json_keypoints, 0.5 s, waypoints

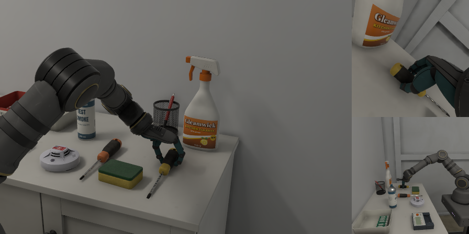R 530 -209 18, 16 -15 -97, 2 -99 16, 28, tips 13 18 104, 18 58 105, 4 58 105. Camera -359 -497 517, 89 28 -37, 32 -95 5
{"arm": {"points": [510.3, -190.8, 135.3, 529.4, -185.7, 14.5, 530.4, -232.7, 22.1], "thumb": [13.0, 17.9, 104.5], "index": [17.7, 58.4, 104.9], "middle": [3.7, 57.9, 105.1]}}

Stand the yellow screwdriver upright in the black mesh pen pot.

{"arm": {"points": [498.9, -194.1, 220.3, 531.0, -191.1, 103.5, 534.2, -223.3, 108.2], "thumb": [13.2, 30.8, 101.5], "index": [17.4, 51.0, 103.2], "middle": [3.8, 52.5, 103.3]}}
